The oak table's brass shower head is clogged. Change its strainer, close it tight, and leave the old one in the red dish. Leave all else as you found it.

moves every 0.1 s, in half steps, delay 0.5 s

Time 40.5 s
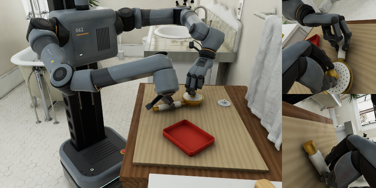C528 R530614446546584530461488591014t517525623i524556625m506554625r486543556e437581430 L555604454500600501543499590016t517469623i525436624m506436624r487459558e554545561

L502498498500406500500
L502498498498396500500
L501498496498394498500
L503496495500402498500t501489497i500505499m500505498e503522422
L504496497500424500500t500498500i500501500m500501500
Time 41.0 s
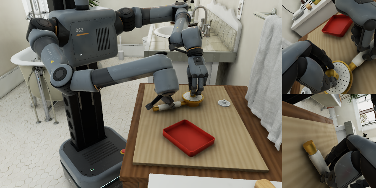C528 R530614446545584530461488591014t517525623i524556625m506554625r486543556e437580430 L555604454500600501469499595016t517469623i525436624m506436624r486458557e554547566

L502496500500448500500t500501500i500499500m500499500
L502498500500474500500i500498500m500498500
L502500500502500500500t500501500i500498500m500498500
L500500500502528500500t501501500i500497500m500497500
L500500500500554500500t501506499i501494500m500495500r500501503
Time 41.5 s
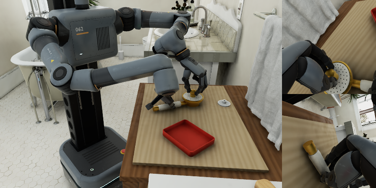C528 R531614446546584530461488591014t517525623i524556625m506554625r486543556e437581430 L555604453500600500407500536018t517470624i525436624m506436625r486458557e554554551

L500500502500580500500t500506499i500496500r500501505e501476569
L498502502500598500500m500497500r500501505
L498502502500604502500t500501500i500499500r500501506
L498500502500604502500r500501505
L500500502500594500500e494464524
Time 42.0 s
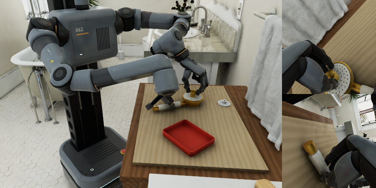C528 R530614446546584530461488591014t517525623i524556625m506554625r486543556e437581430 L555604453500600500411500545026t517474624i525431624m506432625r487458557e555554553

L502500500498588500500r500500502
L502498500500584500500
L502498500500584500500
L502500500500588502500
L500502500500596502500
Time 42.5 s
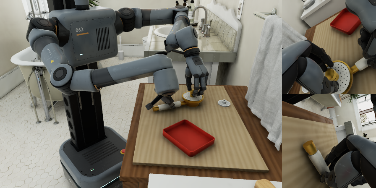C528 R530614446546584530461488591014t517525623i524556625m506554625r486543556e437581430 L555604454501600501481499598033t517478623i526429624m506429625r487460566e553546567

L500500500500602500500
L502500500500606500500
L502500498502606500500e487518394
L500502498502606500500e480498390
L500502500502596500500t500496500i500503500m500505500
